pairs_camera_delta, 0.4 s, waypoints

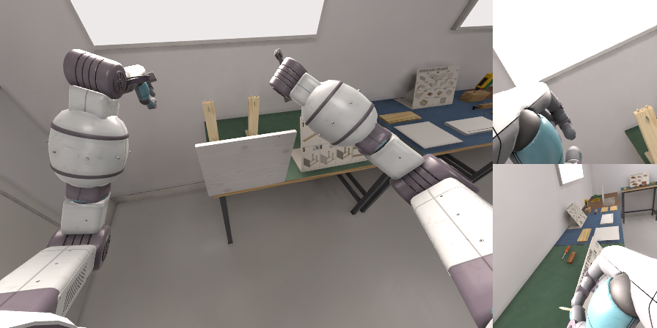R 194 -271 738, -15 4 99, 98 -16 16, 0, tips 24 49 134, 27 67 137, 8 54 84. L -334 -231 632, 2 32 95, 31 90 -31, 3, tips 24 -41 133, 26 -76 135, 8 -54 93. Base. Head 2 46. Camera 1537, 0 -70 -72

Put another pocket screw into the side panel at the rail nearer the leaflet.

R: position x=+0 y=+0 z=+0 thumb thumb_x=+0 thumb_y=+3 thumb_z=-2 index index_x=+0 index_y=-3 index_z=-1 middle middle_x=+0 middle_y=+0 middle_z=+0 | L: position x=+0 y=+0 z=+0 grip=+1 thumb thumb_x=+0 thumb_y=+0 thumb_z=+0 index index_x=+0 index_y=+1 index_z=+0 middle middle_x=+0 middle_y=+0 middle_z=+0 | base forward=-10 left=+42 turn_left=-0.5
